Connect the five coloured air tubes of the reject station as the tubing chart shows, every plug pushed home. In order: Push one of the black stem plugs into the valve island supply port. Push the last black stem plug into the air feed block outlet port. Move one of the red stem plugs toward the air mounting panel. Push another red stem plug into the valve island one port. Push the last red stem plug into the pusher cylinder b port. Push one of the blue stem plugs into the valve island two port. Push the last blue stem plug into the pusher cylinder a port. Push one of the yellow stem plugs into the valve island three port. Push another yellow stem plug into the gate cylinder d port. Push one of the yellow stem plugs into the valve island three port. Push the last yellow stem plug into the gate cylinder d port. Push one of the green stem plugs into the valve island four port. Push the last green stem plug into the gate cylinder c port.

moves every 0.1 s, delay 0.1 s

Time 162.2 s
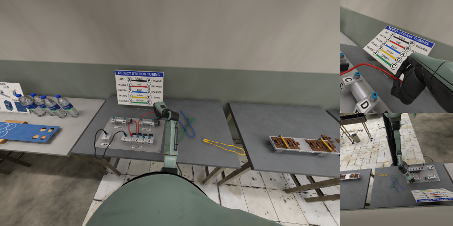C548 R469671413461586532473455585000t522543628i525567630m508554575r486552567e499657287 E485548

R452491496493496522500
R452490495490497521500
R452490494487498520500
R453492493484499518500
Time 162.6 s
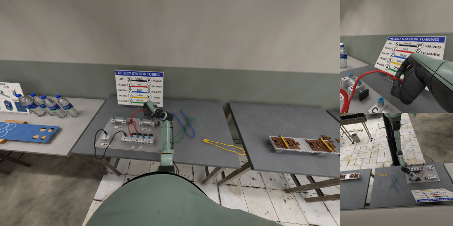C548 R446667411432571520482458589000t522543628i525567630m508554575r486552567e496656289 E485548

R454495492482500515500
R459503493480501512500t504518490i504482487
R466517494478502508500i504481487
R477522496480503505500t505520489i505480486
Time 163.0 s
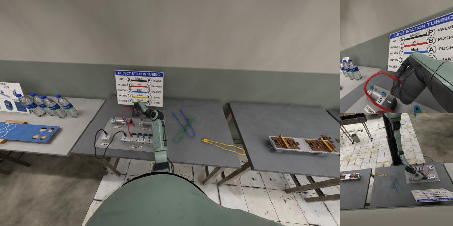C548 R425665407417555503490481598000t522543628i525567630m508554575r486552567e490655292 E485548

R487520498485503503500
R495513499492502501500
R498505499497501500500t503518490i504482487
Rt503516492i504484489
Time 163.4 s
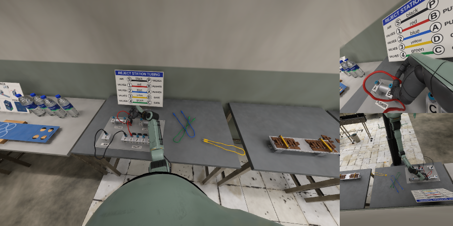C548 R417673405414550493494503600000t523543628i525567630m508554575r486552567e487653294 E485548

Rt503512494i503487491m500500499r500501499
Rt502507497i502491494
hold
hold
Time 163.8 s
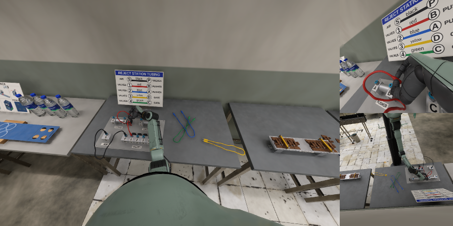C548 R417673405414550493495504600000t523543628i525567630m508554574r486552566e487653294 E485548

hold
hold
Rm500500501r500499501
R495500500
R486501501500499501500
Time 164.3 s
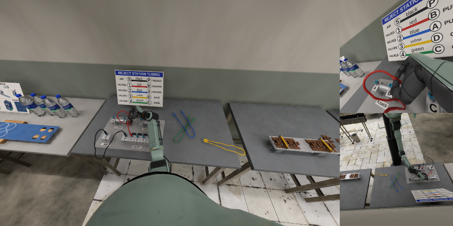C548 R417673405414550493495504600000t523542628i525567630m508554575r486552567e487653294 E485548

R479502501501499503500
R477502501501500503500
R478503500501500503500t501509496i502490494
R479504501501499504500t501508497i502491494
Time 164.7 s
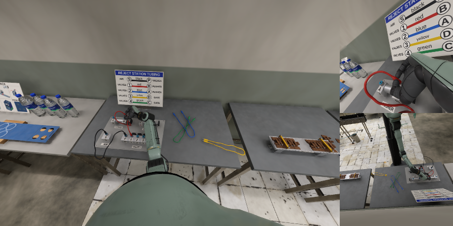C548 R408673406412547493494503600000t523542628i525567630m508554575r486552567e485652296 E485548

R482506501501499505500t501510496i502489493
R488507501501499505500t501509496i502490493
R494506500501500503500t502511495i503488492
Rt502513494i503486491
